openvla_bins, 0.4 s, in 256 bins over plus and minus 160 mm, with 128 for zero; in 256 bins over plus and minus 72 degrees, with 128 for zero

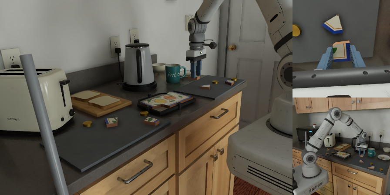R 239 -111 1176, 4 94 33, -65 27 -71, 39. Base. Camera 351, -4 -95 -32

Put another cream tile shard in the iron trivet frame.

82 145 59 126 84 114 76 128 128 128
